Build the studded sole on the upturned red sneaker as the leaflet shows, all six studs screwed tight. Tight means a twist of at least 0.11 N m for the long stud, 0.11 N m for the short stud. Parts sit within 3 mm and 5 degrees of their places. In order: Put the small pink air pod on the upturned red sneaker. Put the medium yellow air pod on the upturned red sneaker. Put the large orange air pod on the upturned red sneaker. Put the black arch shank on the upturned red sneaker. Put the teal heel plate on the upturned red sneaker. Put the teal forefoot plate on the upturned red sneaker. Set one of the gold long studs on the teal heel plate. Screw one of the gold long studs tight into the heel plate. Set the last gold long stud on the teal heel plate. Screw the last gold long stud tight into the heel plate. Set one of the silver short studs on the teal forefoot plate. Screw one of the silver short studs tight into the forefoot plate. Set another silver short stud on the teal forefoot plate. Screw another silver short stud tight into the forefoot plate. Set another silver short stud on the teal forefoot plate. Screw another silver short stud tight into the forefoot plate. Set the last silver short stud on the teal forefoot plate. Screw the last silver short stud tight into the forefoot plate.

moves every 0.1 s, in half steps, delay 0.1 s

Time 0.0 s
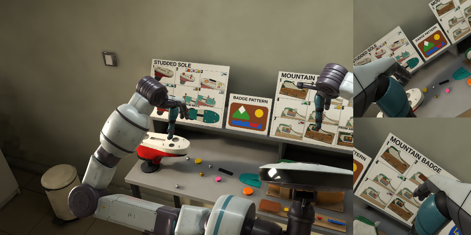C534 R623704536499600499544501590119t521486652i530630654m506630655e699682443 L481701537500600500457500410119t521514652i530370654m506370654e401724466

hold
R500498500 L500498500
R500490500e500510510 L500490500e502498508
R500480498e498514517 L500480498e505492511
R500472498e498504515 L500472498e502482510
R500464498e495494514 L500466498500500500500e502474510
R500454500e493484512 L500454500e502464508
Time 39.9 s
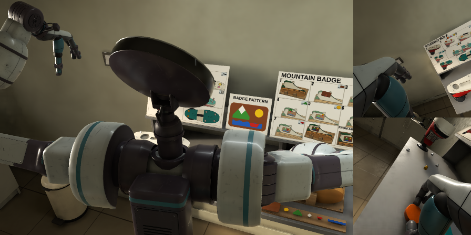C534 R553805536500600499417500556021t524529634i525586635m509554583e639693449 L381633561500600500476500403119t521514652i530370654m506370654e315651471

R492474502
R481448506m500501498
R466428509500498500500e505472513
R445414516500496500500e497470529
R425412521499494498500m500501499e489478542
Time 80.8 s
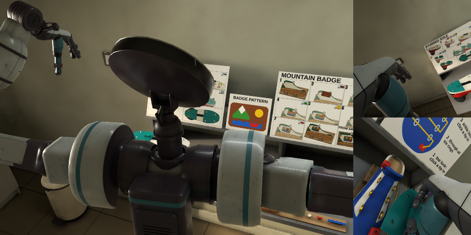C534 R701764466517598486565499576014t525534634i526580636m509556579e642650362 L381633561500600501476501403119t521514652i530370654m506370654e315651471

R381478544498518501500e506508511
R380484552498518501500e515518531
R382486555498518501500
R384488559498518501500
R384490559496518502500
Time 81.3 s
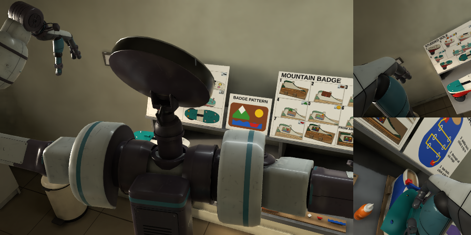C534 R669758477515598483577499564014t525534634i526580636m509556579e644652366 L381633561500600500476500403119t521514652i530370654m506370654e315651471

R385490560498518501500
R385492560497518499500
R383490561497518499500
R383490561496518502500
R383488561498518501500e509544634
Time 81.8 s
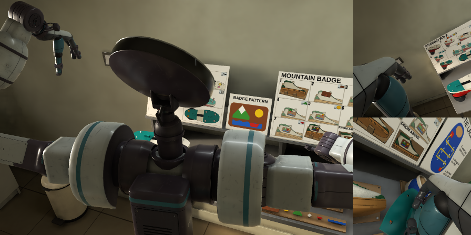C534 R638755493512597481587499550014t525533634i526579635m509556579e651661389 L381633561500600500476500403119t521514652i530370654m506370654e315651471

R385490560497518499500e502540642
R383490561497518499500e495540646
R383488561496518502500e482540651
R382490560496518500500e471542652
R383488561497518499500e462528655
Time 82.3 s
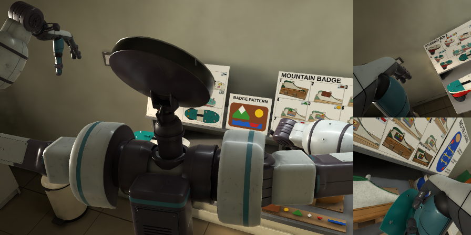C534 R608752508508597478594500535014t525533634i526579635m509556579e650672425 L381633561500600500476500403119t521514652i530370654m506370654e315651471

R382490560498518501500e452496663
R382490560496518500500e443470663
R383486561496518500500e429456659
R383486561497518499500e422452650
R383490557498518501500e411448642
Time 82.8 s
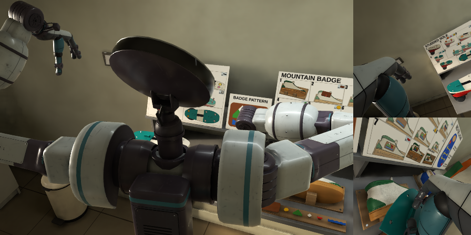C534 R577749524504597476598500518014t525533634i526579635m509556579e637670466 L381633561500600501476500403119t521514652i530370654m506370654e315651471

R383488557496516502500e400428634
R384486559496516502500e386408626
R384488559498518501500e374400616
R383488557498518501500e362400602
R386486558498518501500e358408586
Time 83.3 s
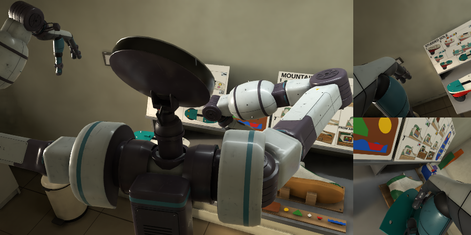C534 R546746539501596473600500502014t525533634i526579635m509556579e608650502 L381633561500600500476500403119t521514652i530370654m506370654e315651471

R386484558498518501500e371448568
R386488555498518501500e389498556
R386490555499518503500t500510495i502490496e398518547
R389490556499518503500
R386490555501518502500
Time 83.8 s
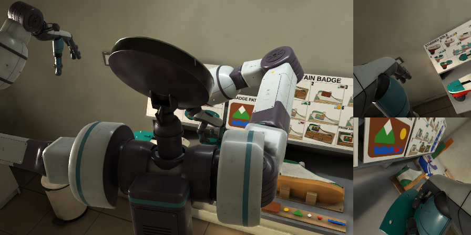C534 R514743554496596472599500484014t525534634i526579636m509556579e574640520 L381633561500600500476500403119t521514652i530370654m506370654e315651471

R386492555501518502500
R386496555500518500500e399556528
R390498553500520500500e409590520
R409512543501520502500e422592511
R434518534503518501500e432558505
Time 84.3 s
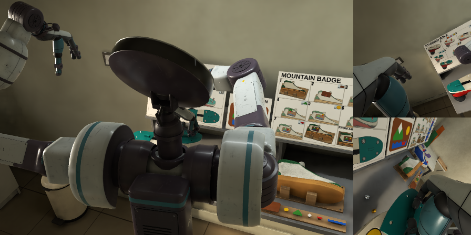C534 R483741569491596472594499467014t524534634i526580636m509556579e546655528 L381633561500600500476500403119t521514652i530370654m506370654e315651471

R463520520503512501500
R480520509503506501500
R492512507504504500500
R495510503502504499500
R498508501
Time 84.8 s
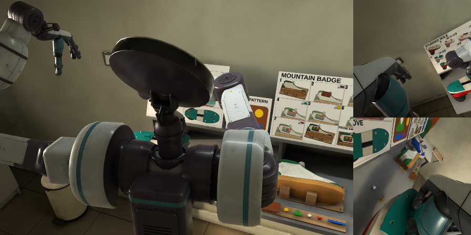C534 R472746574488596474590500457014t524534634i526580636m509556579e535664529 L381633561500600500476501403119t521514652i530370654m506370654e315652471

R498504501
R501500502503500501500
hold
hold
hold
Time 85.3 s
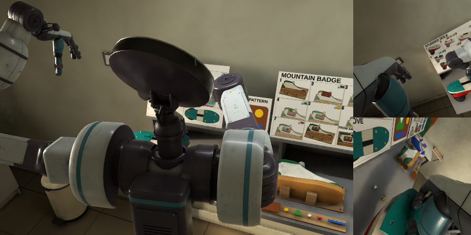C534 R472747575487596475590500456014t524534634i526580636m509556579e535665529 L381633561500600500476500403119t521514652i530370654m506370654e315652471

hold
R496510502505500502500
R495516503511498503500e514514497
R496516500e514522497
R500510500503500501500e508520498
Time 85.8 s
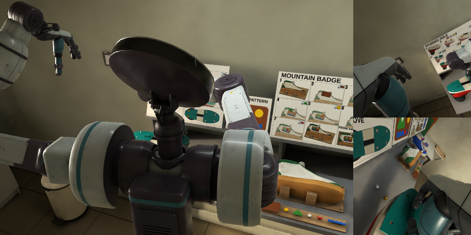C534 R471749575486597479590503457014t524534634i526580636m509556579e536666529 L381633561500600500476500403119t521514652i530370654m506370654e315651471

R502508499e504516498
R501506502
R500508500
R499510498
R500510500
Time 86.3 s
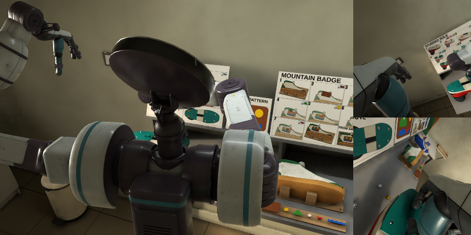C534 R471751575486597480590504457014t524534634i526580636m509556579e537670528 L381633561500600500476500403119t521514652i530370654m506370654e315651471

R500510500
R500506500
R500504500
hold
hold
